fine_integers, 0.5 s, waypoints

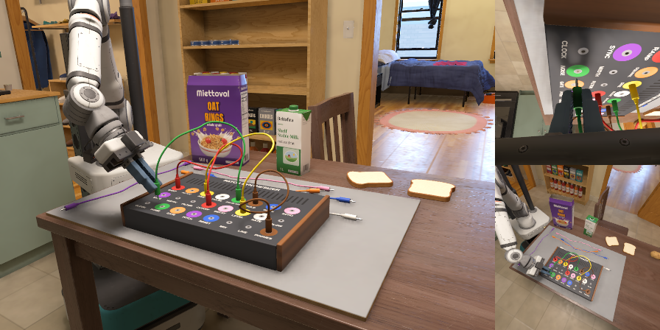R 652 -160 108, 57 34 -75, -52 86 0, 10. Base. Camera 1381 -498 392, -74 61 -30, 64 77 -3
65151,-15993,10829,-6544,23414,2476,1047,0,0,0

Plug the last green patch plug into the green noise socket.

65464,-15590,10422,-6561,23407,2490,35,-10,0,0
